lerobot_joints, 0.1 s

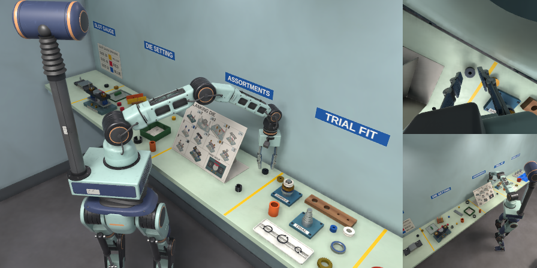R joints 65 68 -4 53 4 59 -71, 293 -610 50, 0 0 -100, 4 -100 0, 47. Torso joints 420. Base. Camera -1102 -445 1089, 84 9 -53, 10 -99 0
{"j1.pos": 65.1, "j2.pos": 67.7, "j3.pos": -3.7, "j4.pos": 53.1, "j5.pos": 4.2, "j6.pos": 59.2, "j7.pos": -71.2, "grip.pos": 34, "t1.pos": 420.1, "forward.pos": 0.0, "left.pos": 0.0, "turn_left.pos": 0.0}

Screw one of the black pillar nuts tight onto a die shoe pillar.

{"j1.pos": 65.4, "j2.pos": 68.5, "j3.pos": -3.7, "j4.pos": 53.5, "j5.pos": 4.2, "j6.pos": 58.1, "j7.pos": -71.5, "grip.pos": 34, "t1.pos": 420.1, "forward.pos": 0.0, "left.pos": 0.0, "turn_left.pos": 0.0}
